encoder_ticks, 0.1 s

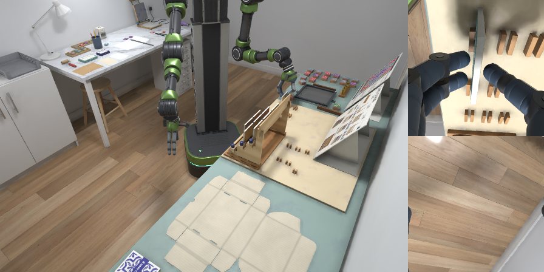R joints 10 54 21 2 -104 3, 691 -326 42, 19 -3 -98, 96 -22 19, 126, tips 0 -75 146, 12 74 147, -12 74 147. L joints 27 -16 126 -4 -69 -158, 399 365 87, 12 -13 -98, 71 71 0, 14, tips 0 16 146, 12 -14 146, -12 -15 146. Torso joints 603. Base. Camera 1759 -322 914, -78 11 -61, 16 99 -3
2163,2659,2286,2070,870,2078,126,0,-75,146,12,74,147,-12,74,147,2357,1867,3485,2002,1258,246,14,0,16,146,12,-14,146,-12,-15,146,603,0,0,2048

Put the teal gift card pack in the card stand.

2163,2659,2286,2070,870,2078,126,0,-75,146,12,74,147,-12,74,147,2357,1867,3485,2002,1258,246,4,0,11,145,12,-11,146,-12,-11,146,603,0,0,2048
